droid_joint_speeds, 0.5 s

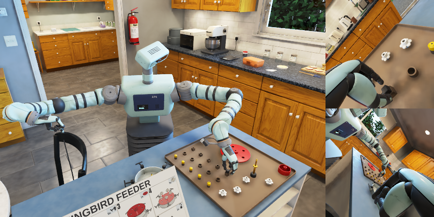R joints 57 83 -15 65 -87 135 56, 481 -411 201, 0 43 -91, -1 91 43, 0, tips 18 37 67, 15 40 105, 5 37 63. L joints 91 76 -79 97 83 -83 104, 627 343 35, 0 0 -100, -86 -50 0, 14, tips 12 -21 104, 13 -58 105, 6 -36 62. Torso joints 157. Base. Camera 1383 -22 752, -89 8 -45, 9 100 -1

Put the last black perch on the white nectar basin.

[0.00, 0.00, 0.00, 0.00, 0.00, 0.00, 0.00, 1.00, 0.000, 0.000, 0.000, 0.000, 0.000, 0.000, 0.000, 0.000, 0.000, 0.00, 0.00, 0.00, 0.00, 0.00, 0.00, 0.00, 0.93, 0.000, -0.010, 0.000, 0.001, 0.014, 0.000, 0.000, 0.000, 0.000, 0.000, 0.000, 0.000, 0.000]
